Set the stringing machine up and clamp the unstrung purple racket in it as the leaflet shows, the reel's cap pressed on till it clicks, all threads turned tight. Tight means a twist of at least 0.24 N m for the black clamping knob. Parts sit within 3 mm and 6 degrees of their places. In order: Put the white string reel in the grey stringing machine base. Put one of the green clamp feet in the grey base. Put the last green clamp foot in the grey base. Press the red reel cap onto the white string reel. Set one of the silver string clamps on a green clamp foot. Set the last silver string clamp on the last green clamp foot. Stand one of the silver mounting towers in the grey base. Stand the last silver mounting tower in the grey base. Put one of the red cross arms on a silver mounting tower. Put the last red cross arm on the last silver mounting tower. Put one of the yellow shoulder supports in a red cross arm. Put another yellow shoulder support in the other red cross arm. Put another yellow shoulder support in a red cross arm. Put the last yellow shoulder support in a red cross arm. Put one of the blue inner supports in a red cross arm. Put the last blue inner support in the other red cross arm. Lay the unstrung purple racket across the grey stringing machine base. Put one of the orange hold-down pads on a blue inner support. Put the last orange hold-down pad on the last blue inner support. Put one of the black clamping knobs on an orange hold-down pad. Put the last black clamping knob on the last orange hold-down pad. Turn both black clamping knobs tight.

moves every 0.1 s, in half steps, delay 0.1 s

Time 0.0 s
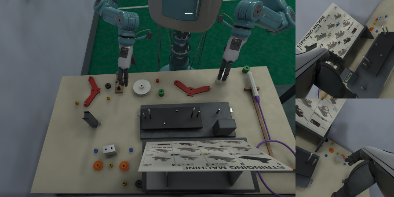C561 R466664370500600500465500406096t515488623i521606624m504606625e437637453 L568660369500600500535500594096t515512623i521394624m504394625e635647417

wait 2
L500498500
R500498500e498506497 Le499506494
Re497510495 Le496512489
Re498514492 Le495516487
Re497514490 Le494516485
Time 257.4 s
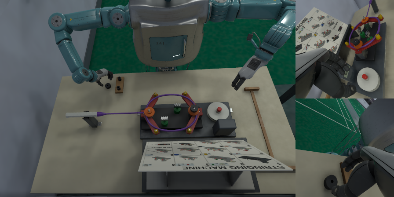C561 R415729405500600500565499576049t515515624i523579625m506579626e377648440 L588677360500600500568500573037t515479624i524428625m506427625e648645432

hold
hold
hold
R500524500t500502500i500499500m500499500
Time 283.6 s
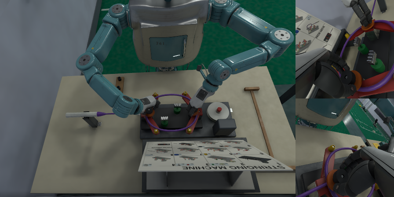C561 R485698340501600500578499562036t515521624i524572625m507572625e422655377 L539698340501600501558499581036t515478625i524427626m506427625e622649387

R500500500499404503500t500504500i500496500m500497500 L499498498498404501500t500496500i500505500m500503500
R499500498499442503500t500505500i500495500m500495500 L499500498500442500500t500495500i500506500m500505500
R500502500499490503500t500505500i500495500 L500502500500490500500m500505500
R498502501497544504500t500504499i500499499m500500499 L500502500501544497500t500495499i499502499m500501499
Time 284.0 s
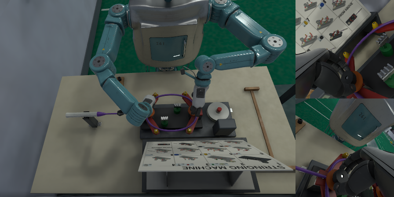C561 R485698340501600501536499593031t515523625i524569626m507569625e439652371 L539698339499600500509500600031t515477625i524431626m506430625e614651381

R499502498499584503500t501511497i499496498m500498498e418508525 L500502500501584497500t501487496i499505498m500504498
R497502499500598500500t503518495i499493498m499494498 L500500500500598500500t501483495i499507497m500506497
R498500501500596500500t504520495i498490498m499492498 L500500500499596503500e533488525
R500500500500594500500t504522493i498489497m499490497 L500498500499592503500t501482495i499509498m500507498
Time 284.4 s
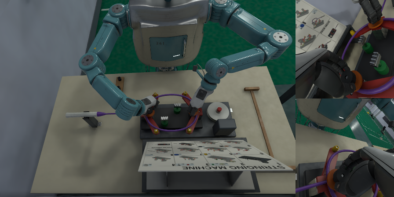C561 R485698339499600500581501559028t514525624i524569625m506569624e426653375 L539698340501600500561499579028t516474624i524431625m506431625e621650386

R500500500499592498500t504521494m500491497e422496544 L500498500500590500500t501481495i498510498m500508498
R500500500499592498500i499489497 L499498498500592500500t501480494
R500500500499596498500 L499500498500596500500i498511497m500509497
R501500502499598498500t503519495i499490498m500493498e450472537 L500500500500598500500t501481495i499510498
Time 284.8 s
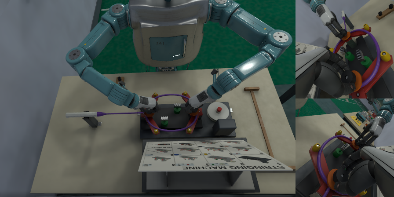C561 R485698339499600500600501496028t515525624i524569625m506568624e410653383 L539698339500600500597499524028t516474624i524432625m506431625e621650387

R501498502501594497500 L500498500500596500500t500482496m500508498
R501500502502590499500t502518495e483488514 L500498500500592500500t500483496i499509498m500507498
R501500502502594499500t503517496i499491498m500494498e500524500 L498500501500594500500t500484496i499508498
R503500501500600500500t503516496i499492498 L498500501499600498500t500487496i499506498m500505498e408486458
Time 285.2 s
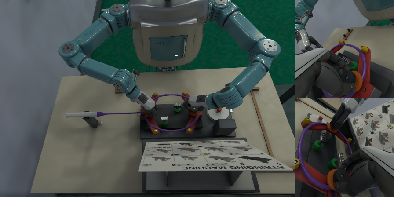C561 R485698340499600500575501434028t514525624i524568625m506568625e403648389 L539698339499600500591501458028t516474624i524432625m506431625e609654379

R502500499500604500500t504515496m500494498e536520471 L498500501499604498500t500489497
R502500499500602500500m500495498 L500500500499604498500i499505499m500504499
R502498499499572498500t504515497i499493499 L501498502501572497500t499487497i499506499
R502498499498532501500 L501498502501532497500t499485496i499507498m500506498
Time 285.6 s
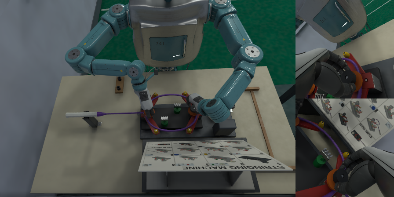C561 R485698340501600501514500401028t514524624i524568625m507568624e409653384 L539698339499600500541501409029t516475624i524431625m506431625e589652371

hold
R502500499501502502500m500496499 Lt500486497
Rt505514497i499494498
hold
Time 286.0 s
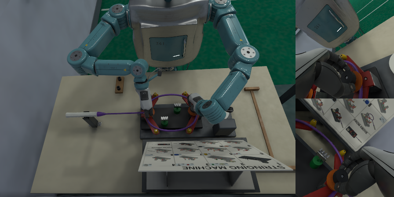C561 R485698340500600500507500400029t514524624i524568625m507568625e411653382 L539698339499600501534501406028t515475624i524432625m506431625e585651371

Rt503508498i499497499m500498499 L500498500499502498500t500491498i499504499m500503499
R502500499501502502500t500501500i500499500m500499500 Lt500498500i500501500m500501500
R502500499501488502500t500499500i500501500m500501500 L500500500500486500500t500501500i500499500m500499500
R502500499501446502500t500499500i500501500m500502500 L500500500500446500500t500501500i500499500m500498500e553502512
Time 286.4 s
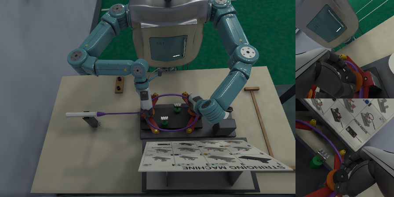C561 R485698340500600500507500400030t513523624i524568625m507568625e412653382 L539698339500600500535500406030t515476625i525431625m506431625e585651371

R500502500503410501500t500499500i500502500m500503500 L500500500500412500500t500502500i500498500m500498500
R498500501502398499500t500498500i500503500m500503500 L503500501500398500500m500498500
R497500499499398498500e472488523 L503500501501396502500i500499500m500499500e602504539
R499500498499402498500i500502500m500500499 L502500499501400502500
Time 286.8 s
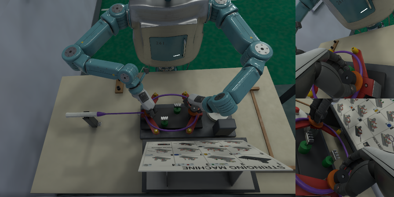C561 R485698340499600501564501423035t513521625i524571625m507572625e404653388 L539698339501600499582499443034t515478625i525429625m506428625e600653375

R499498498500404500500t501500500m500500501 L501500502501404502500
R499500498502404499500m500500501 L501500502501404502500i499499500
R499500498502404499500 L502500499501402502500e558474538
R500500500500406500500t501501500 L500500500499406503500
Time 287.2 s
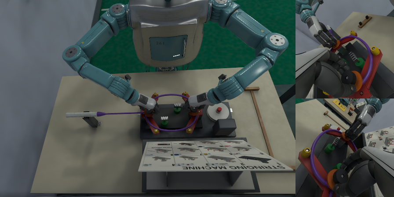C561 R485698340499600500598501482036t514520625i524572625m507572626e405653387 L539698339501600500599499510035t515478625i524428625m506428625e616651383

R502500499500410500500 L500498500499412503500
R500500500500410500500e569500459 L499500503501412502500e510496510
R500500500500408500500 L499502503500408500500m500499500e496526497
R500500500498404501500e588482460 L500500500500404500500
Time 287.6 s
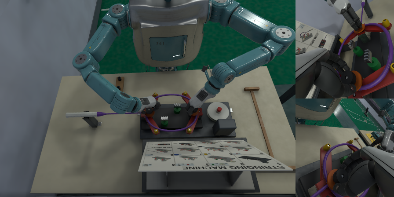C561 R485698340500600500589500546036t515521625i524572625m507572626e417655379 L539698340500600501573499569035t515478625i524428625m506428625e622647388

R500502500498398501500 L501498497500398500500
R500500500499402503500t500503500i500497500m500497500 L499498498498400501500t500496500i500502500m500503500
R500502500499438503500t500506500i500495500m500495500 L499500498498436501500t500495500i500504500m500505500
R499500498499484503500t500502500 L500502500500484500500i500504500
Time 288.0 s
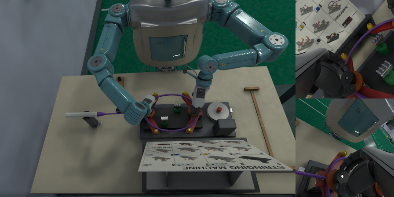C561 R485698340501600500539499592034t515522625i524571625m507571626e436653372 L539698340499600500513500599033t515477625i524429625m506429625e616650383

R500500500499540503500t501506499i499498500m500498499e461498508 L500502500501540497500t500495499i500501500m500501500
R500502500499582503500t501513497i499496499m500495498 L500502500501582497500t501486496i499504499m500504498
R497500499501598502500t502517496i499495498m499494497 L502502499500596500500t501479494i499508498m500508497
R497500499500598500500t502515496 L502500499501596502500t501482495e533490525
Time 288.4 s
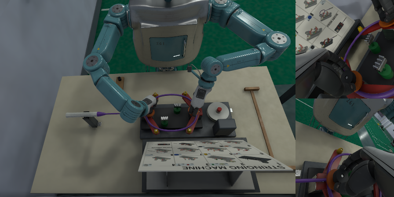C561 R485698340499600500568501573029t514524624i524569625m507568625e431653373 L539698340501600500545499589029t516475624i524431625m506431625e618650385

R498500501500594500500t503516496i499493498m499492497 L501500497501592502500t500482495i499508498m500509497
R498498501499592498500t503516496i499492499e420494545 L499500498498590501500
R500498500499592498500t503518495i499491498m500491497 L499500498498592501500t500483495
R500498500499596498500 L499500498500596500500m500508498
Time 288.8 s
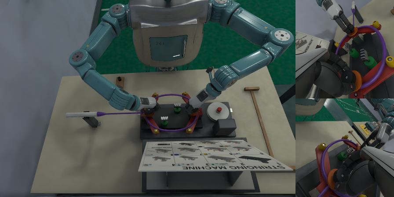C561 R485698339499600500599501515028t514525624i524569625m506568625e414654381 L539698340501600500591500542028t516474624i524431625m506431625e622650388

R500500500499598498500t503517496m500492498e448474538 L499500498501598502500t500484496
R501498502499596498500 L499500498501596502500
R501498502499592498500 L498500501500594500500
R501500502501592497500t503515497i499493499m500493498e497520504 L498500501500594500500t499485496i499507498
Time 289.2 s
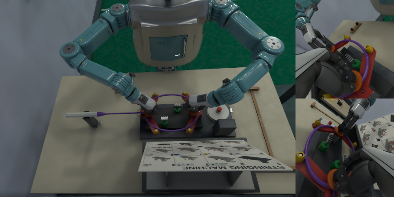C561 R485698340499600500586501448028t514525624i524569625m506568625e404649388 L539698339500600500597500475028t516474624i524431625m506431625e613654381

R501500502499598498500t503514497e515538489 L498500501502598499500m500507497e408486458
R503500501500604500500t503513497i499494499m500494498 L498500501502604499500m500507498
R503500501498604501500t503511497m500495498 L498500501499606498500t499487497i499506499m500506498
R502498499498576501500t501505499i500498499m500498499 L498498501500578500500t500494499i500503500m500503500e420484481
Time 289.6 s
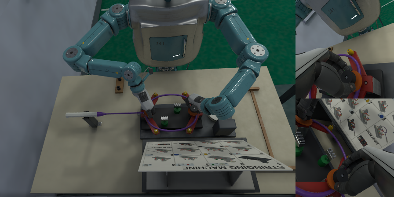C561 R485698340500600501531501405028t514525624i524569625m506568625e406653386 L539698339499600500556500417028t516474624i524431625m506431625e595653373

R502498499498536501500t500501500i500501500m500501500 L498498501502538499500t500501500i500499500m500500501
R503500501500480500500t500499500i500502500 L499500503501480497500t500501500m500499500
R503500501500430500500i500502500m500502500 L499500503499430498500t500501500i500498500m500498500
R500500500500402500500t501499500i500503500m500502500 L501500502500402500500t500501500i500498500e600510527
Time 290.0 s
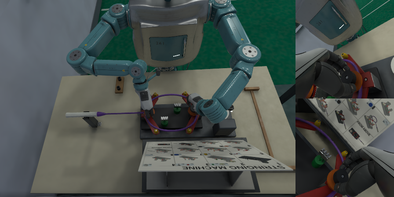C561 R485698340500600501521501402032t514523625i524570625m506569625e410654383 L539698339500600500547500412032t515477625i524430625m506430626e587651371

R500498500500396500500t500498500m500503500e461486529 L500498500501396502500m500498500
R499498498499398498500t500498500 L500498500501398502500i499500500
R499498498499404498500 L500498500501404502500i500501500
R499500498499406498500t501500500 L501500502501406502500e576488545
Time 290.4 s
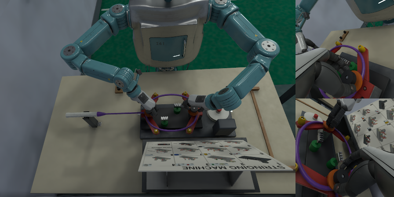C561 R485698340499600500581501441036t514521625i524572625m506572625e403652389 L539698339501600500594499466034t515477625i524428625m506428626e607652378

R502500499500404500500 L501500502501404502500
R500500500500404500500 L500500500499404503500
R500500500502406499500e556508461 L500500500499408503500
R500500500500410500500 L498498501499412503500
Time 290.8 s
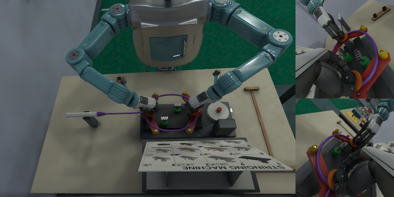C561 R485698340500600500600500506036t515521624i524572625m506573625e409655385 L539698339501600500594499533034t515477625i524429625m506428626e620649386

R502500499500410500500 L499498503501410502500e505506504
R500500500500406500500e582490458 L500500500501406502500e491530491
R500500500498402501500 L501502497500400500500t500501500
R500500500498398501500 L499500498500396500500
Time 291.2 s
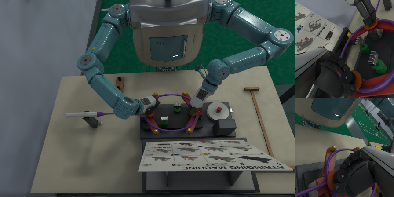C561 R485698340501600500575499567036t515521624i524572625m506573625e423655376 L539698340500600501554499584034t515478625i524429625m506427626e622649387

R500500500499414503500t500506500i500495500m500495500e584482478 L500498500498414501500t500496500i500499500m500506500
R500500500499454503500 L500500500497454499500t500489498i499504499m500505498
R499500498497506504500t500501500i500495500m500495500 L500502500499506498500t500498500i500501500m500502500
R499502498499560503500t500505498i500499499m500499499 L498502501502560499500t500501500i500504501
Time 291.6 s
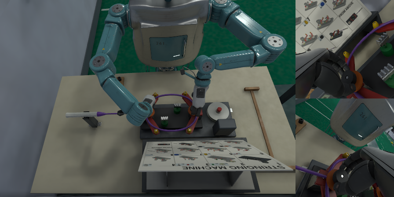C561 R485698340501600500537500593031t515523625i524569626m506569625e439652371 L539698340500600500509501600030t515475624i524430625m506431625e614650381

R499502498499592503500t501513497i499496499m500497498 L500500500502590499500t501490498i500503500m500505499
R497502499500598500500t503518495i499494498m500494497e402508534 L500500500500598500500t501480494i499507498m500511496e540492530
R498500501499596498500t503520495i498491498m500491497 L500498500498596501500t501475492i498510497m500513495e525484520
R501500502499592498500t503521494i498490498 L501498497499590503500t501479494i499508498m500511496
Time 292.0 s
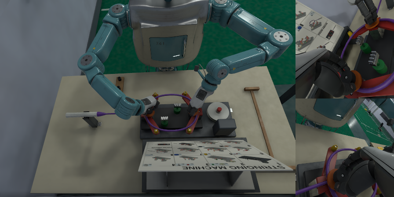C561 R485698339499600500583501555029t514525624i524569625m506569625e424654376 L539699340501600500566499575028t516474624i524431625m506431625e621650387

R501500502502590499500i498489497m500490497 L501498497499588503500t500481494
R500500500502594499500 L499498498500592500500t500481495
R500500500499598498500t504520495i499491498 L499498498500598500500t500482495i499507498
R501500502499598498500m499492498e454472533 L499498498500598500500t499483495m499510497
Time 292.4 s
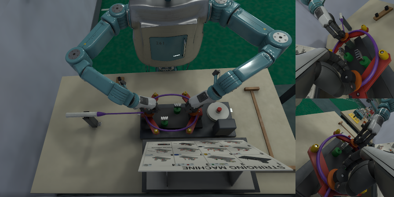C561 R485698339499600501600501491028t514525624i524568625m507568625e409653384 L540699340500600500598499520028t516474624i524431625m507431625e620651386

R501500502499594498500t504519495i499492498m499493498 L497498499500594500500t499484496
R501500502499590498500t503517496i499492498e488496511 L498498501500594500500i499506499e425502457
R501500502500594500500i499493498m500494498e505530497 L498498501500598500500m500509497
R503500501500600500500t503516496 L498498501499602498500t499484496e402484461
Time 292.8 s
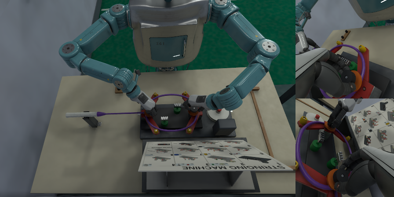C561 R485698340499600500572501430028t514525624i524569625m506568625e403649389 L539698339499600500588500453029t516474624i524431625m506431625e608654378

R502500499499604498500t504515496 L498498501499604498500t499485496
R502500499497596499500i499494499m500494498 L498498501501596497500
R502498499498562501500 L499498503501560497500t498486496m500508497
L499498503501524497500i499505499
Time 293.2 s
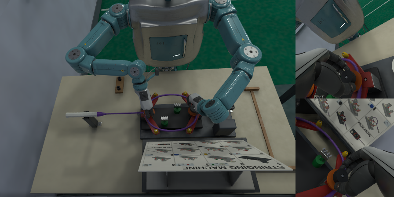C561 R485698340500600500511500401029t514524624i524568625m506568625e409653384 L539698339499600500539500408029t516475624i524431625m506431625e588652371

Lt498486497
R502500499500500500500
Lm500507498
Rt502508498i500497499m500497499 Lt499493498i500502499m500504499
R502498499500502500500t500499500i500501500m500501500 L498498501500502500500t500500499i500499500m500499500
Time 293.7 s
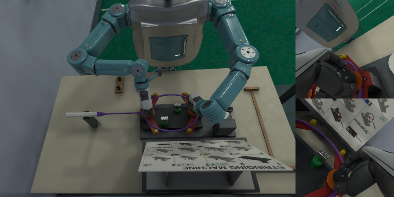C561 R485698340500600500506500400029t514524624i524568625m506568625e412653382 L539698339500600500534500406029t516475625i523431625m506431625e585651371

R502500499501476502500 L500498500500476500500t500501500e525496504
R502500499501432502500t500499500i500502500m500502500 L500498500500434500500t500501500i500498500m500498500
R500500500501404502500t501499500i500502500m500502500 L503500501502404499500t500502500i500498500m500498500
R497500499500396500500t500499500i500502500 L503500501502396499500i500498500e602508535
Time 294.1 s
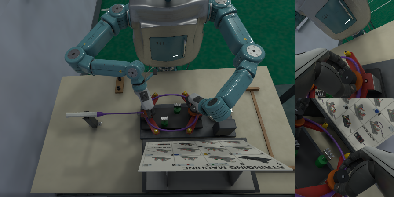C561 R485698340499600501536501407033t514522624i524570625m506570625e408653385 L539698339500600499560500420033t516477624i524429625m506429626e591651372

R499500498501398497500e478488517 L503500501500398500500t500501500i500499500
R499498498501402497500 L501500502501402502500m500499500
R499498498499406498500m500501500 L501500502501404502500e578490546
R502500499499404498500t501500500 L502500499501404502500
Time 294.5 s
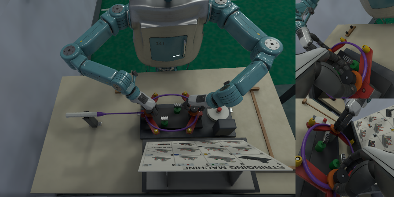C561 R485698340499600500589501454035t514521624i524572625m506571625e403652389 L539698339501600500598499481036t516479624i524428625m506428626e611652380

R500500500500404500500m501501500 L500500500498404501500t499500500
R500500500500406500500 L501500502499408503500
R500500500500410500500 L501500502499412503500
R500500500500410500500 L499500503501412502500e508500507
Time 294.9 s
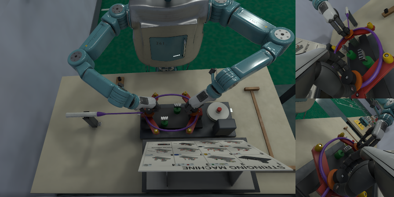C561 R485698340500600500598500520035t515521624i524572625m506572625e411655383 L539698339500600500588500547036t515479624i524428625m506428626e621648387

R500500500500406500500e584488457 L498500501501406502500e492524493
R502500499499402503500 L499500498500400500500
R500500500499398503500e600478465 L501498497500396500500
R500500500499410503500t500504500i500496500m500496500 L499498498498410501500t500496500i500504500m500505500
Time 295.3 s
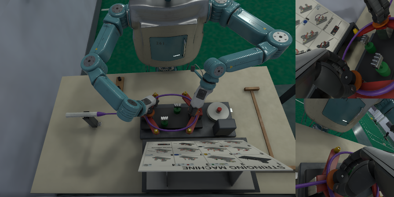C561 R486698340501600500562499578035t515521624i524572625m507572625e428654374 L539698340500600501539499592036t515479624i524428625m506428626e620650386

R499500498499450503500t500505500m500495500 L499500498497450499500t500495500m500506500
R499502498499502503500t499500500i500496500 L500502500499500498500t500495500i500504500
R497502499499556503500t500505499i500499500m500499500 L500502500502554499500t501493498m500503498
R497502499498590501500t501515497i499495499m499496498e411508525 L500502500502588499500t501483495i499506498m500507496
